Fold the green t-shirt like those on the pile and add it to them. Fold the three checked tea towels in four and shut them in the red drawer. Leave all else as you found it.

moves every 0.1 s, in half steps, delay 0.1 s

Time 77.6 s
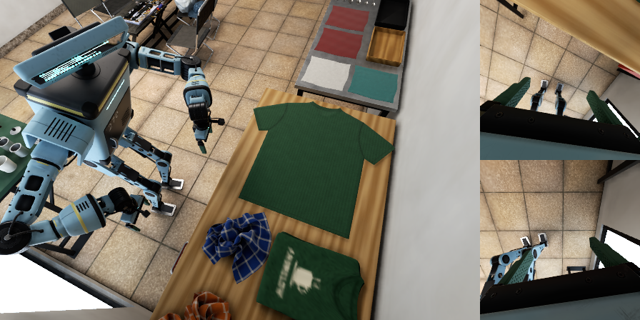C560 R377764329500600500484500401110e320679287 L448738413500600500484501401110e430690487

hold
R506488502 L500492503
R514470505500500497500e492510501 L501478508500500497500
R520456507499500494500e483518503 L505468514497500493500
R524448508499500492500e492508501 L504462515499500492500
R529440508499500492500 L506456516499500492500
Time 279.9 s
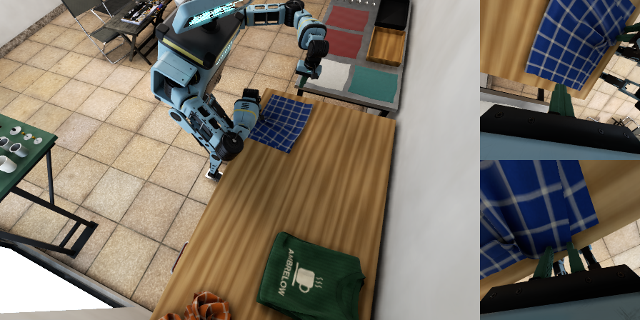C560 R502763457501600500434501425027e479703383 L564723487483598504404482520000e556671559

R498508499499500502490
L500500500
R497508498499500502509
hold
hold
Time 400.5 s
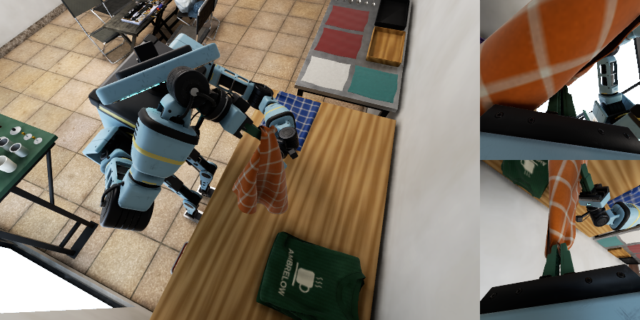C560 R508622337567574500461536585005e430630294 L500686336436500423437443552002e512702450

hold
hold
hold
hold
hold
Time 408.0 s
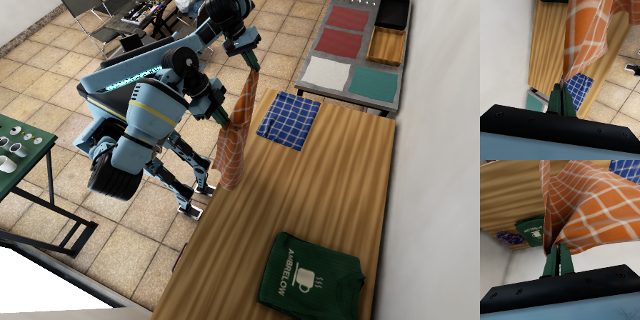C560 R485640359546587481538499592005e421624312 L508640418546587482419550531002e490625497

hold
hold
hold
hold
hold
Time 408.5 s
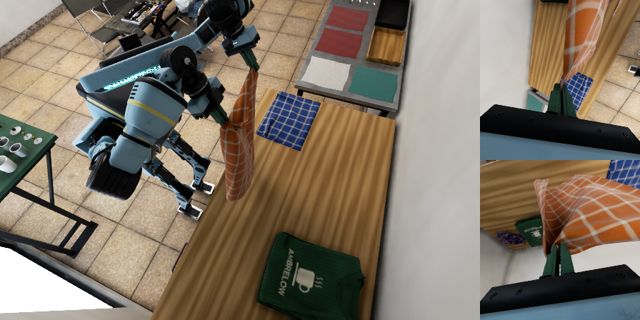C560 R484640360546587481538499592005e421624312 L507640418547587482419550531002e490625497

hold
hold
hold
hold
hold
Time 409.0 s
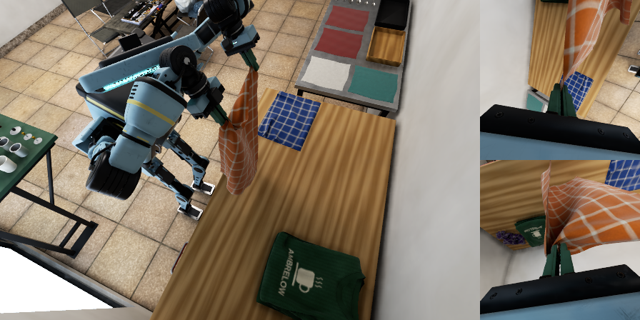C560 R484640360546587481538499592005e421624312 L507639418547587482419550531002e490625497

hold
hold
hold
hold
hold
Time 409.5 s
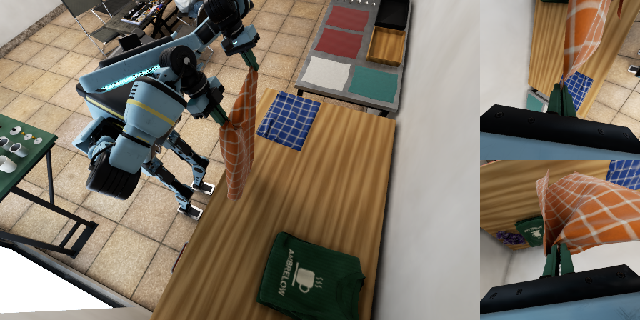C560 R484640360546587481538499592005e421624312 L507639418547587482419550531002e490625497

hold
hold
hold
hold
hold
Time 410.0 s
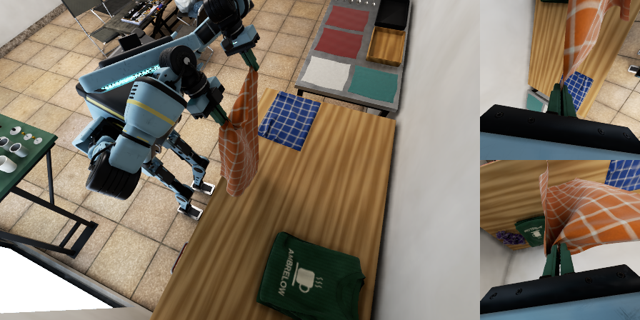C560 R484640360546587481538499592005e421624312 L507639418547587482419550531002e490625497

hold
hold
hold
hold
hold
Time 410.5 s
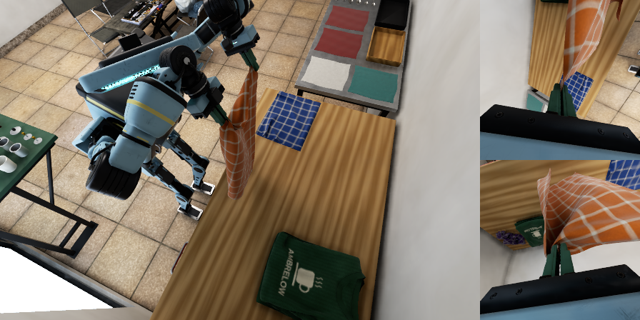C560 R484640360546587481538499592005e421624312 L507639418547587482419550531002e490625497

hold
hold
hold
hold
hold
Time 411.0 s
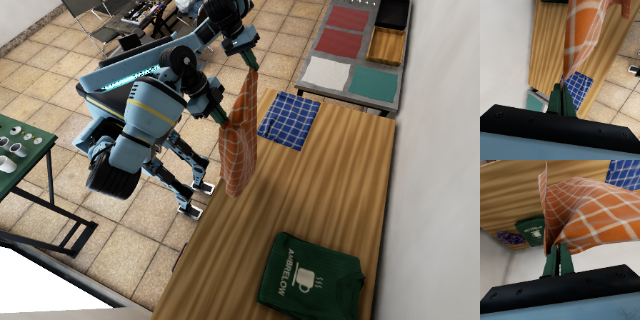C560 R484640360546587481538499592005e421624312 L507639418547587482419550531002e490625497

hold
hold
hold
hold
hold
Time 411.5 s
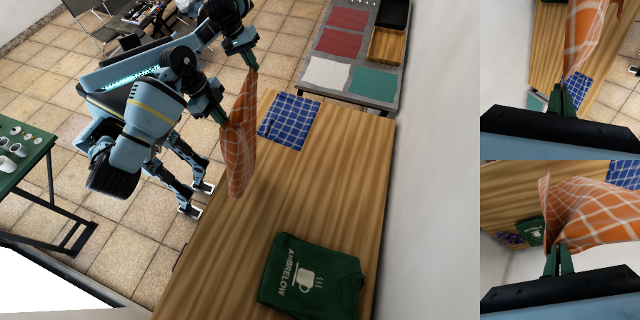C560 R484640360546587481538499592005e421624312 L507639418547587482419550531002e490625497

hold
hold
hold
hold
hold
